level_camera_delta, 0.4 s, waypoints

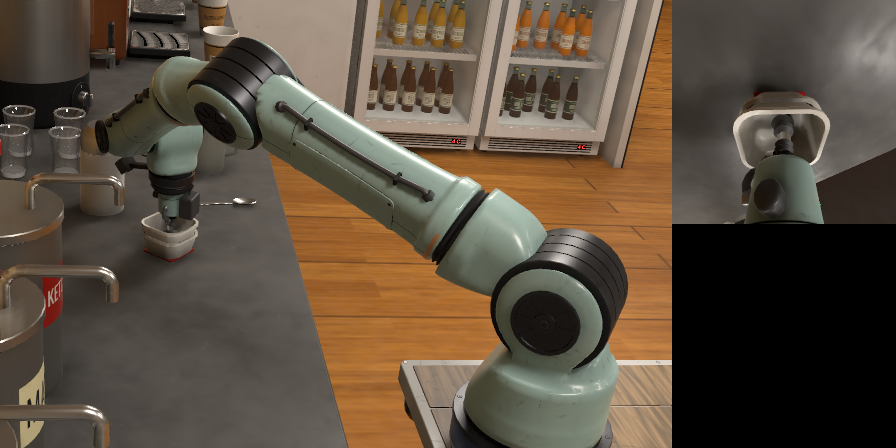R -183 717 1407, 2 100 8, 28 -9 95, 40. Camera 735, 5 42 90, 99 -11 0

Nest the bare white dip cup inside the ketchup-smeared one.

R504469495504500504500
